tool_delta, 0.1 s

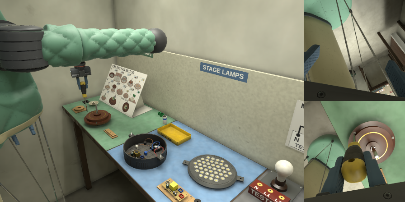R -432 451 1248, 0 100 1, 88 0 47, 31. L -746 687 1053, 48 74 -47, 86 -50 9, 110. Base. Camera 679, -1 41 91, 100 2 0

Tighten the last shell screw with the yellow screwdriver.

R500500500500501499491 L500500500500500500500 B500500500
